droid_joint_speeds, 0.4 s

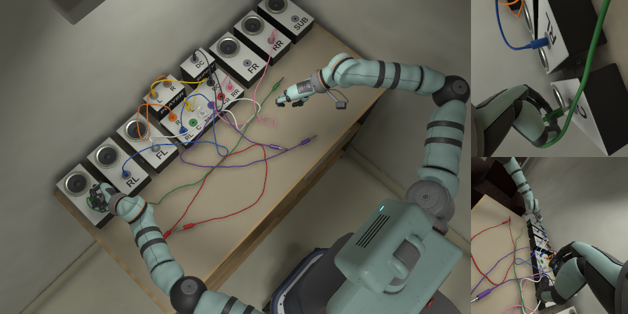R joints 77 87 -52 106 126 -51 -5, 564 -233 231, 16 20 -97, 61 75 26, 12, tips 14 22 91, 14 56 91, 5 37 62. L joints 92 43 -94 43 38 -36 29, 823 346 99, 47 72 -51, -84 54 -2, 3, tips 15 -27 91, 15 -48 93, 5 -38 52. Torso joints 160. Base. Camera 273 293 1421, 23 -24 -94, -73 -68 0

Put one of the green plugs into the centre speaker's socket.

[0.00, -0.01, 0.00, -0.01, 0.00, -0.01, 0.00, 0.85, 0.000, 0.000, 0.000, 0.000, 0.000, 0.000, 0.000, 0.000, 0.000, -0.06, -0.09, 0.00, -0.15, -0.06, 0.09, 0.00, 1.00, 0.001, -0.010, -0.007, 0.002, 0.008, -0.009, 0.000, 0.000, 0.000, 0.000, 0.000, 0.000, 0.000]
